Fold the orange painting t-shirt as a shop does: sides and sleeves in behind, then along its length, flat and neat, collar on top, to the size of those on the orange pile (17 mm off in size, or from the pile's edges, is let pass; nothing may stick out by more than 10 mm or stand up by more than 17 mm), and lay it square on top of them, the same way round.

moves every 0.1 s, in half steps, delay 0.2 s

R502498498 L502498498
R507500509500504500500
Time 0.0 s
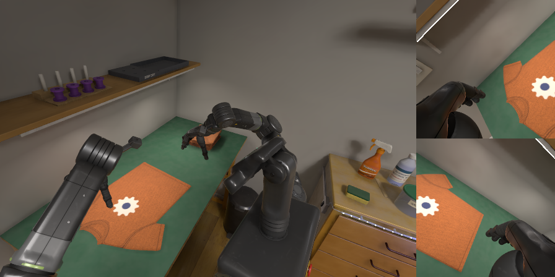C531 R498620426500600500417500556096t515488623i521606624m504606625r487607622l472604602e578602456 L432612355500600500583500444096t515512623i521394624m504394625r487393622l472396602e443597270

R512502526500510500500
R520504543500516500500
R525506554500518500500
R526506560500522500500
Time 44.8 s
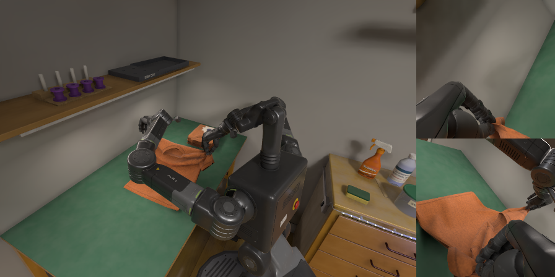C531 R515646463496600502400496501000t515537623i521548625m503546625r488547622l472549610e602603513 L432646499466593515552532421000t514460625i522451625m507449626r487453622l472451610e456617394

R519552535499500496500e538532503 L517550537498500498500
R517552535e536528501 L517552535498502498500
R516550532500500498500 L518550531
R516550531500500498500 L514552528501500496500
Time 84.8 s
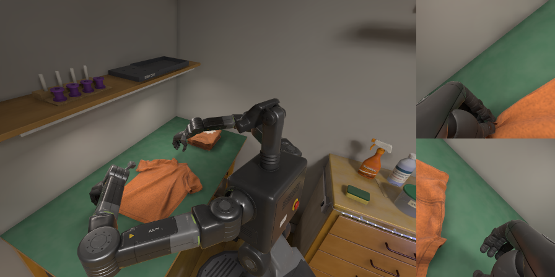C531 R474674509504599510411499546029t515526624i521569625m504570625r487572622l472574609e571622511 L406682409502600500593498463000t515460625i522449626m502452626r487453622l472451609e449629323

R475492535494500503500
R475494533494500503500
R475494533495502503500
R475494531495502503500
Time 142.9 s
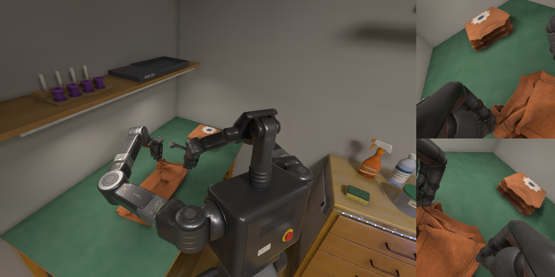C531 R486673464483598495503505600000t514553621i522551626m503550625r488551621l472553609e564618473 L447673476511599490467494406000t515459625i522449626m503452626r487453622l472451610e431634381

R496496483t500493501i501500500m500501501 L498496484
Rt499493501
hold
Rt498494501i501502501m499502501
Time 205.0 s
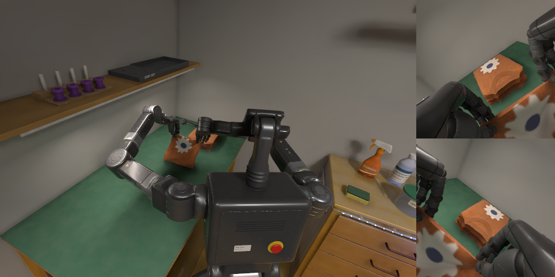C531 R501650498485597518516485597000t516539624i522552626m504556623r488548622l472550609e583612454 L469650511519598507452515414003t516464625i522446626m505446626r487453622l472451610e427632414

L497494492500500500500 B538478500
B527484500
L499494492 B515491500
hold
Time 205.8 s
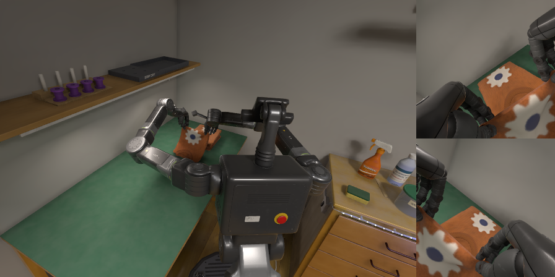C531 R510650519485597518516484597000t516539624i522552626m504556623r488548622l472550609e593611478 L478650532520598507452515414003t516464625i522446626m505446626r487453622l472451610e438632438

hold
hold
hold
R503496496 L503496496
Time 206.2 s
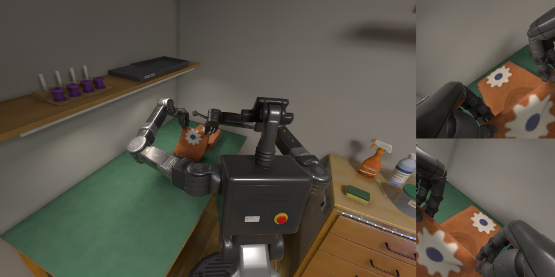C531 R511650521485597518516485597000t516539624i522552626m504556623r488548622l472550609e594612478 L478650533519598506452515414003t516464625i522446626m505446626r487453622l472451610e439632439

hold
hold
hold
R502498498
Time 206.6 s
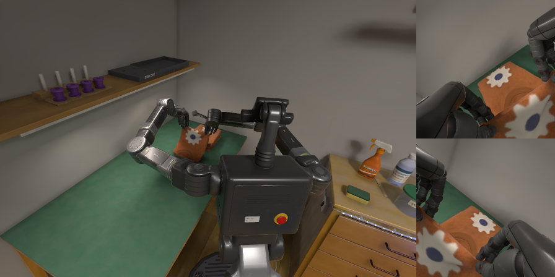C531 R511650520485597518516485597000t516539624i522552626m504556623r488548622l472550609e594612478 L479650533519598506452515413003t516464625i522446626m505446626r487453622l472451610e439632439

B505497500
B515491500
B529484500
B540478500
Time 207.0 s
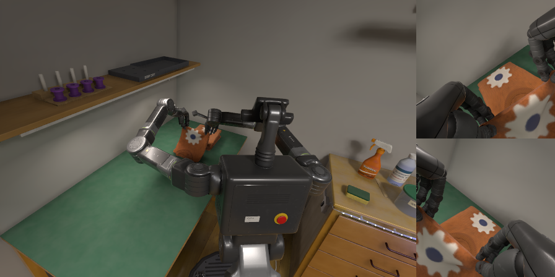C531 R512650522485597518516484597000t516539624i522552626m504556623r488548622l472550609e595612481 L479650534520598507452516414003t516464625i522446626m505446626r487453622l472451610e440632442

B547474500
B550472500
B546475500
L497494492 B539478500
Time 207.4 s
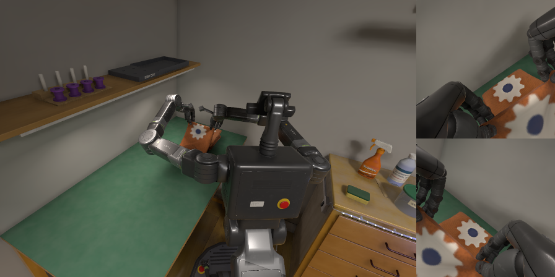C531 R522651544484597517516485598000t516539624i522552626m504556623r488548622l472550609e604612502 L489651557519598506452515413003t516464625i522446626m505446626r487453622l472451610e449632462

B528484500
B515491500
hold
hold
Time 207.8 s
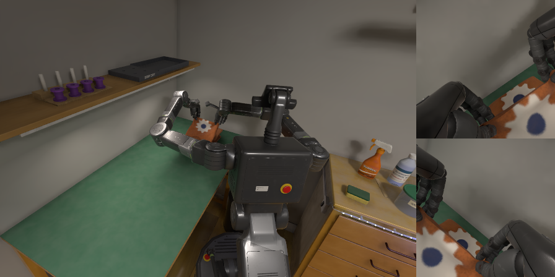C531 R527650558484597517516485598000t516539624i522552626m504556623r488548622l472550609e610611515 L495650570519598506452515413003t516464625i522446626m505446626r487453622l472451610e454632475

hold
hold
hold
hold
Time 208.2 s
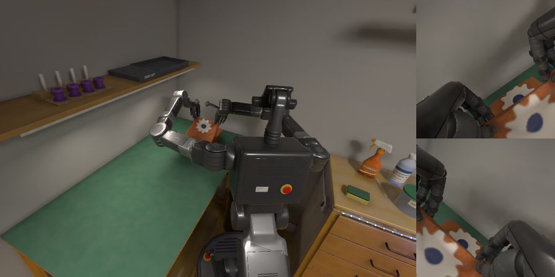C531 R527650556485597518516485597000t516539624i522552626m504556623r488548622l472550609e610612515 L494650569519598506452515413003t516464625i522446626m505446626r487453622l472451610e455632475

hold
hold
R501496496
hold
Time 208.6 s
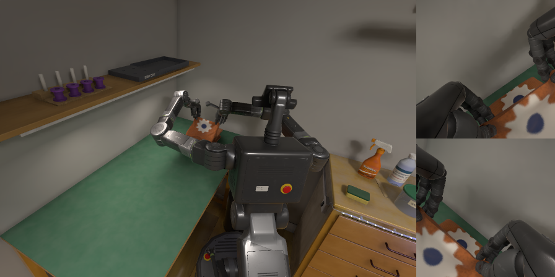C531 R527650557485597518516485597000t516539624i522552626m504556623r488548622l472550609e610612515 L495650569519598506452515413003t516464625i522446626m505446626r487453622l472451610e455632475

hold
R502494498504500501500 L502492498502500498500
R503488496506500499500 L503486496506500499500
R505482497508500499500 L503482496510500497500
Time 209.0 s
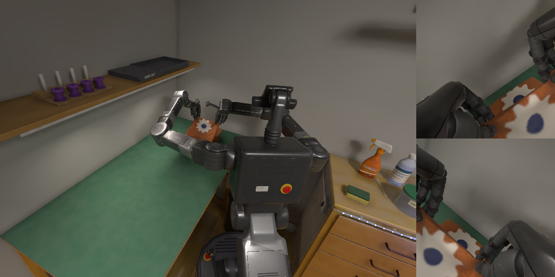C531 R527650557484597518516484597000t516539624i522552626m504556623r488548622l472550609e610612515 L495650569520598507452516414003t516464625i522446626m505446626r487453622l472451610e455632475

R505480495510500497500 L505482497510500497500
R505480497512502498500 L505480497511500495500
R503478496512502498500 L504476499513500496500
R503478496512500498500 L502476498513500496500
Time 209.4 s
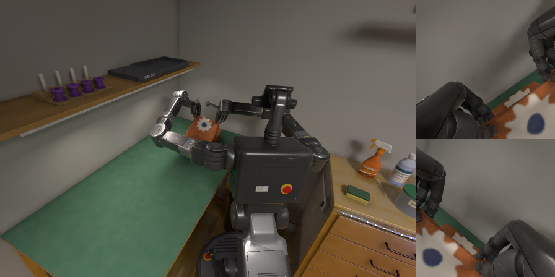C531 R528647557486596525516477596000t516539624i522552626m504556623r488548622l472550609e610609515 L495647569522597514453523415003t516464625i522446626m505446626r487453622l472451610e453633473

R505476497514500498500 L505476497513500496500
R505476497514500498500 L503478496513500496500
R505476497514502498500 L505476497515500496500
R505478497514500498500 L504476499515500494500
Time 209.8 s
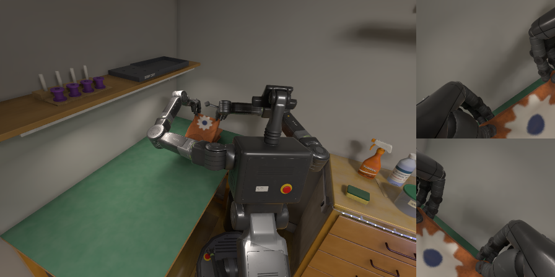C531 R528642557488593534516468593000t516539624i522552626m504556623r488548622l472550609e610607514 L495642570525594522454532417003t516464625i522446626m505446626r487453622l472451610e452633470

R505478497512500498500 L504478499513500496500
R504480499512502498500 L502480498513500496500
R503482496510502497500 L503480496511500495500
R503484496510500499500 L503482496510500497500
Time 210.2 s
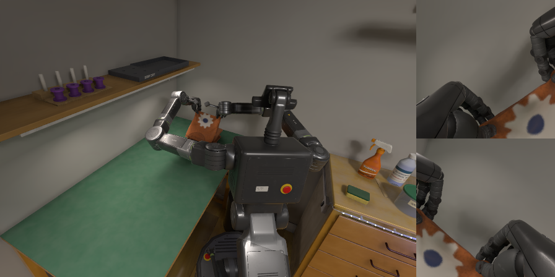C531 R528638557490590543516459590000t516539624i522552626m504556623r488548622l472550609e609604513 L496638570528591531455541421003t516464624i522446626m505446626r487453622l472451610e450634468

R503484496508500499500 L504484499508500497500
hold
hold
hold
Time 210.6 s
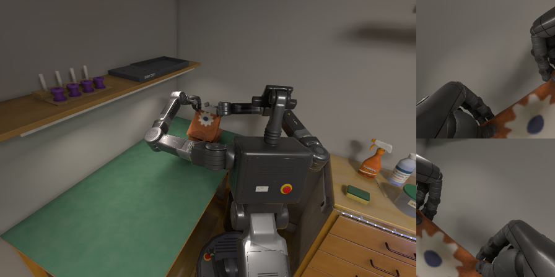C531 R528636557491587548516454587000t516539624i522552626m504556624r488548622l472550609e609602513 L496636570530588536456546423003t516463624i522446626m505446626r487453622l472451610e450635467

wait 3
R504494499502498500500 L505494497502500500500
R506492499 L505492497
R508490499504498501500 L506490497502500498500
R508490497 L506488497502498498500
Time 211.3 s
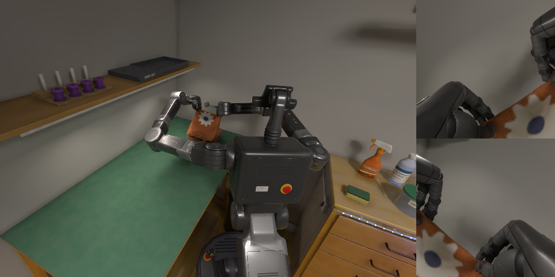C531 R528636557490587548516454587000t516539624i522552626m504556624r488548622l472550609e609602513 L496636570530588536456546423003t516463624i522446626m505446626r487453622l472451610e450635467

R508490497504498499500 L507488495504498499500
R506488497 L505488495
R506490499 L505490497502498498500
R506490499502500500500 L505490497502498498500
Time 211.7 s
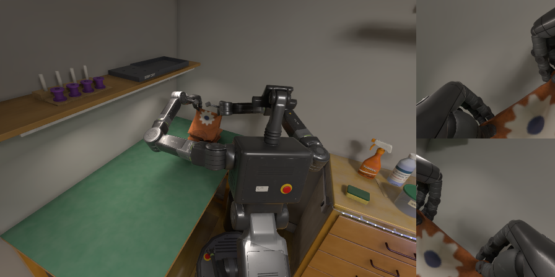C531 R530634557490586550514452586000t516539624i522552626m504556624r488548622l472550609e610601513 L497634570530587538457548424003t516463624i522446626m505446626r487453622l472451610e449635466

R504494499
hold
hold
hold
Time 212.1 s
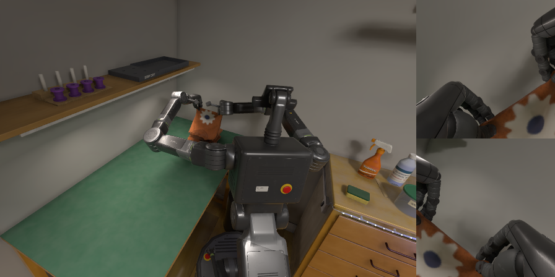C531 R530633557490586551514451586000t516539624i522552626m504556624r488548622l472550609e611601513 L497633569531587539458549424003t516463624i522446626m505446626r487453622l472451610e449635466

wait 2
R504504501 L506504503
R505512505496500501500 L507512505498502502500
R507520509494500501500 L507520509494502503500
R507520511494500501500 L507520511494500503500
R507522511494500501500 L506522513494500503500
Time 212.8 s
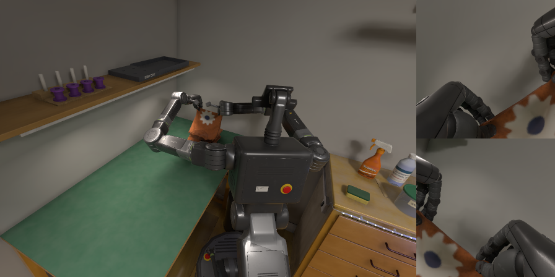C531 R530635558490586549515452587000t516539624i522552626m504556624r488548622l472550609e612602513 L498635570531587538457548423003t516463624i522446626m505446626r487453622l472451610e450635467

R508522513492500501500 L508522513494502503500
R508524513490500503500 L508522515491502505500
R508526515490500503500 L510522516489500505500
R510524518490500503500 L510524518489500505500
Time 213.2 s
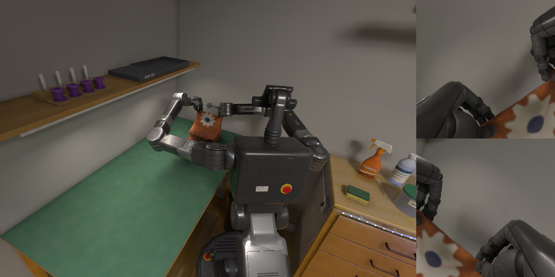C531 R531640561489589545515457589000t516539624i522552626m504556623r488548622l472550609e613605514 L499640573529590533456543421003t516463624i522446626m505446626r487453622l472451610e452636471

R509524519488502502500 L509524519487502504500
R510524518486502502500 L507524519487502504500e520490529
R508524517488500502500 L510522518487502504500
R508522517488500502500 L510524516487500506500
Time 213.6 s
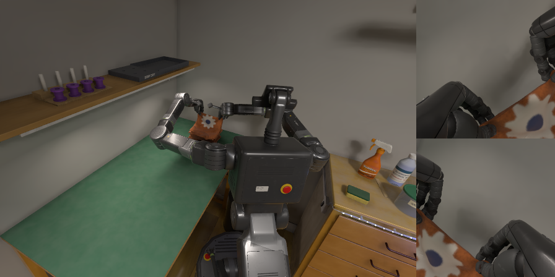C531 R533646564488592537516465592000t516539624i522552626m504556623r488548622l472550609e614608515 L500646577526593525454535418003t516464624i522446626m505446626r487453622l472451610e456635477

R508524515488500502500 L510522516487500504500
R510522516488500502500 L508522517489500505500
R508522515487500504500 L508522517489502505500
R508522515487502504500 L508522515487502504500
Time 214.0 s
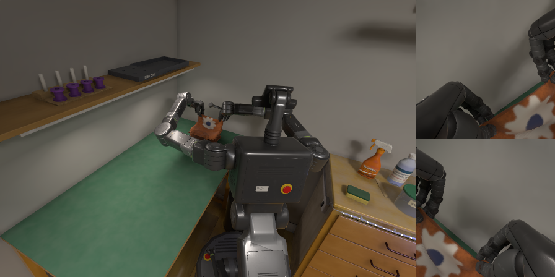C531 R534651568487595528517474595000t516539624i522552626m504556623r488548622l472550609e615611516 L501651580524596516453526416003t516464624i522446626m505446626r487453622l472451610e461634482

R506522513490500503500 L508520513487502504500
R507520511490500503500 L507520511489500505500
R507520511490500503500 L507520511491500505500
R507518509490500503500 L507518511491500505500
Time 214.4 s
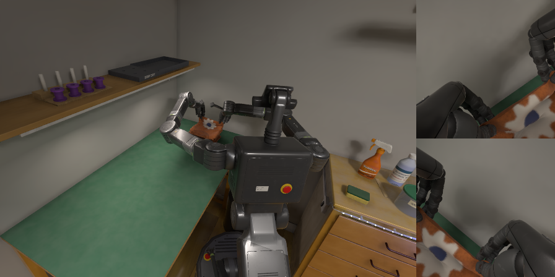C531 R535656571485597521518482597000t516539624i522552626m504556623r488548622l472550609e615614517 L502656583522597508451518415003t516464624i522446626m505446626r487453622l472451610e465634486

R507516509492500503500 L507514509491500505500
R505514507494500503500 L505512507494500503500
R503512506494500501500 L505512505494502503500
R504506503
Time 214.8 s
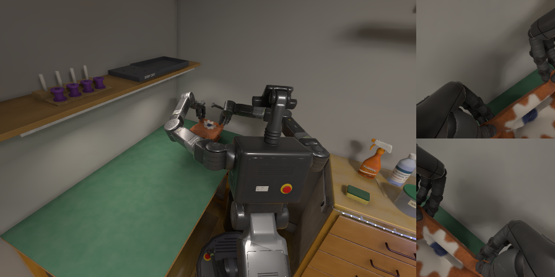C531 R536660573484598514518489598000t516539624i522552626m504556623r488548622l472550609e616616517 L503660586519598502451511414003t516464624i522446626m505446626r487453622l472451610e470633490

L504500501
hold
hold
hold
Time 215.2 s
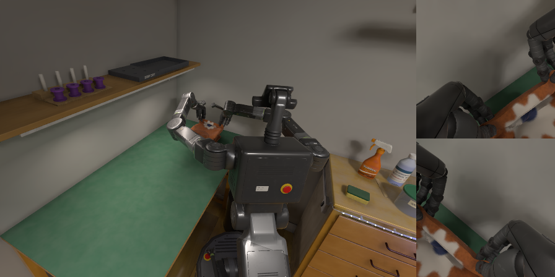C531 R536662574483598511518492598000t516539624i522552626m504556623r488548622l472550609e615618517 L504662587517598499450508414003t516464624i522447626m505446626r487453622l472451610e472632492

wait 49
R502498498
R502500500498500502500 L502500500498500500500
R503504505 L504504503498500502500
R505508507496500501500 L507506507495500503500
R507510507496500501500 L509508507
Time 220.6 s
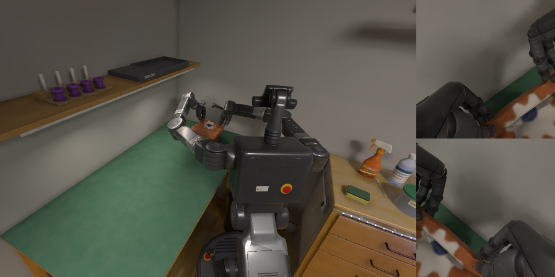C531 R536662574482598510518493598000t516539624i522552626m504556623r488548622l472550609e615618517 L503663587517598498450507414003t516464624i522447626m505446626r487453622l472451610e473632493

R507510507494502501500 L507508509495500503500
R507510509494502501500 L507510509495500503500
R505510509 L507508509495500503500
R507510509496500501500 L507510507495500503500
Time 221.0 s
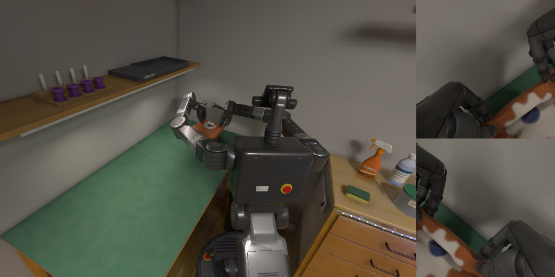C531 R537665576482598506519497598000t516539624i522552626m504556623r488548622l472550609e615619517 L505665589515599495450503414003t516464625i522447626m505447626r487453622l472451610e478631496

R507508507496500501500 L505508505
R507506505 L505506505498500502500
R506504503498500500500
R504502501 L504500499
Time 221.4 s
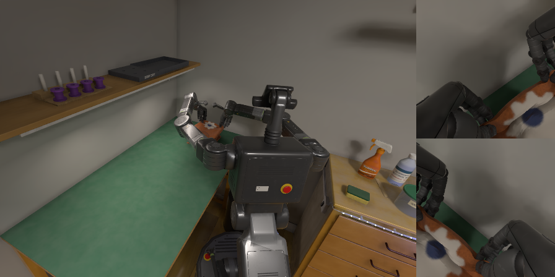C531 R537667578481598504519500598000t516539624i522552626m504555623r488548622l472550609e615620517 L505667591514599493450501414003t516464625i522447626m505446626r487453622l472451610e481631498

hold
hold
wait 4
R504500501t504537479l500501500 L502498500t505460479i497523489r500499500
R506500503t502526488i498485493m500498499r500505500l499505501 L504498503t502471487i498514493m500506496r500494501l499495500
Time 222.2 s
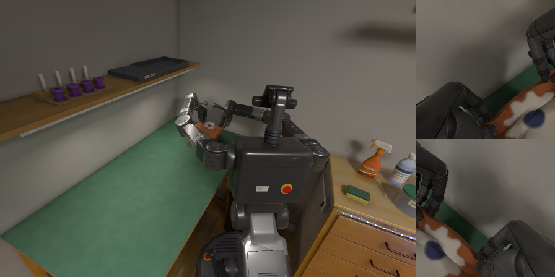C531 R537667578481598503519500598000t516539624i522552626m504555623r488548622l472550609e614621517 L505667591514599492450500414003t516464625i522447626m505447626r487453622l472451610e482630499

R507500505502500498500t500504497i499502498m500505501r500508500l499510501 L505498505502500500500t500492497i499499498m499495499r500490500l499489500
R507500505504500499500t498490500i499512500m500509502r500512500l500512500 L505498505504500499500t499507500i499488500m499489500r499480502l500481501
R507498507506500499500t498487501i498514500m500508502r500513500l501512500 L505496505505500497500t499510500i500489499m500489500r500486500l501487500
R507496507506500499500t498485502i498512500m500506501 L505496505505500497500t499511500i500491499m500492500
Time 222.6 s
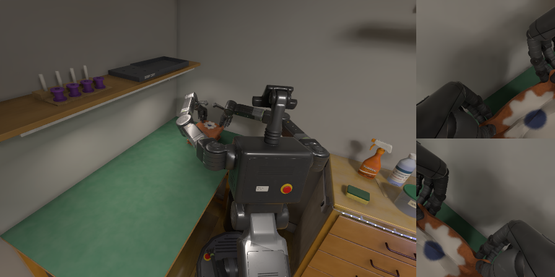C531 R538667579482598504519500598002t517540623i523555626m504559624r488554622l471557610e614621517 L506667592514599493450501414005t516463624i521443626m504442625r487446622l471443610e483630499

R507494507506500499500t498489501i499504499m500502500l501505500 L507494507504500499500t499508500i500497500m500497500l501498499
R507496509506500499500i500499500 L507496509506500499500m500501500
R509496511506500499500t498495500 L509496509506500497500i500502500m500501500
R509498511506500499500 L509498511506500497500m500501500
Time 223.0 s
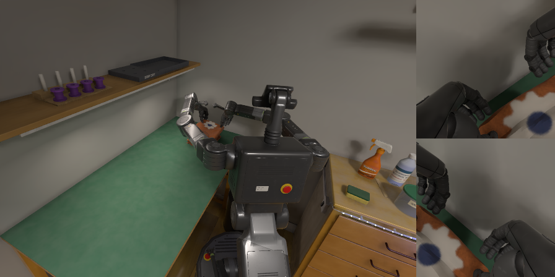C531 R539667581483598508519495598026t515525624i521566625m504566625r488565622l472568610e615621517 L507667595516599496450505414027t515475624i521433625m504434625r487434622l473432609e485630500

R510498514506500499500t499500500 L509498511505500497500t500499500i500501500
R510498514506500501500t499502500 L509496511504500499500t500498500
R507490509504500501500t499503501 L509486507504500499500t500497500
R504480503504500499500t499504500 L506476503504500499500t500497500
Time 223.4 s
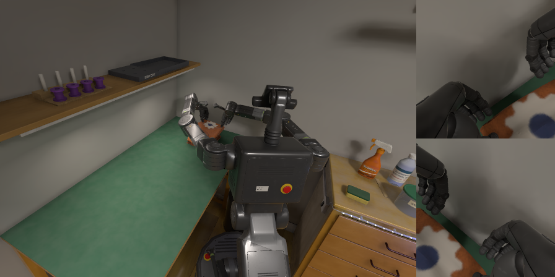C531 R541667584483598512519491598027t515523624i521565626m504566625r488566622l473568610e616621517 L508667598518598500450509414026t515475624i521435625m504435625r487434622l473432609e488630501

R502470498t499504500 L502470498504500501500
R501466496502500498500t500503500e494494499 L501470494
R501464492496500497500t501502500 L499466492499500504500t500499500
R502466484494500499500 L496466487495500505500
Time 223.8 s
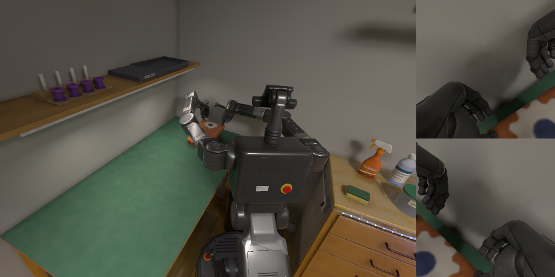C531 R541662585484598514519489598023t514527625i521565626m504566625r488566622l473568610e616619517 L509662598518598502450511414023t515472624i521435625m504435625r487434622l473432609e487628501

R501462476492500499500 L491462481495500505500
R501464468490500499500 L486466472495500507500
R497468461490500499500 L482466469493500507500
R499474462490500499500 L480472467493500507500
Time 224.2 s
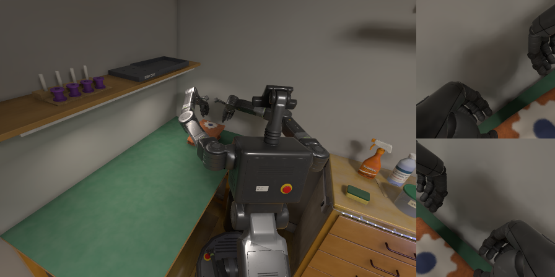C531 R541655581485599509519494598022t515528625i521565626m504566625r488566622l473568610e615615517 L506656595514599499449506414022t515472624i521435625m504435625r487434622l473432609e485625500

R503480462492500499500 L482478467495500507500e474486486
R503484464492500499500 L482484469495500507500
R501486462492500499500 L482486469495500505500
R503490462492500499500 L482490469495500505500
